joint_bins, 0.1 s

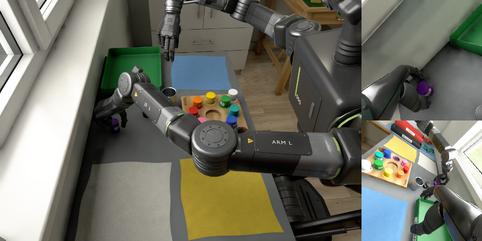R joints 84 70 -52 89 114 -89 -53, 490 -360 143, 0 0 -100, 26 97 0, 78, tips 15 0 124, 24 93 126, 6 94 126, -10 40 66, -21 39 59. L joints 98 -4 -88 49 57 -64 52, 697 -78 38, 0 0 -100, -99 14 0, 53, tips 15 -13 124, 24 -81 125, 6 -81 126, -10 -40 66, -21 -39 60. Torso joints 152. Base. Camera 476 502 687, -1 -67 -74, -100 1 0

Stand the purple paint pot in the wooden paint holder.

128 128 128 128 128 128 128 206 128 128 128 128 128 128 128 128 128 128 128 128 128 128 128 128 128 128 128 128 128 128 111 128 128 128 128 128 128 128 128 128 128 128 128 128 128 128 128 128 128 128
